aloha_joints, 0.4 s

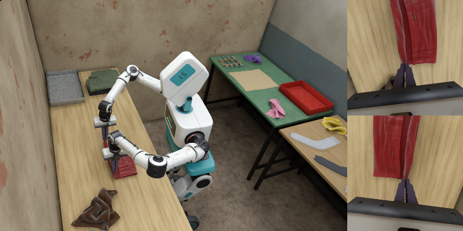R joints 115 26 -120 88 -69 71 -43, 520 -138 878, 6 1 -100, 99 11 6, 4. L joints 108 28 -107 95 102 -80 -20, 489 119 882, 6 1 -100, -99 -12 -6, 4. Torso joints 278. Base. Camera 550 1067 2134, -28 -70 -66, -96 27 11
[1.882, 0.496, -1.868, 1.650, 1.779, -1.391, -0.349, 0.04, 2.001, 0.449, -2.093, 1.530, -1.196, 1.244, -0.755, 0.03, 0.278, 0.000, 0.000, 0.000]

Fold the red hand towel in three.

[1.922, 0.551, -1.880, 1.885, 1.676, -1.349, -0.157, 0.00, 2.076, 0.542, -2.127, 1.794, -1.316, 1.145, -0.575, 0.00, 0.278, 0.000, 0.000, 0.000]
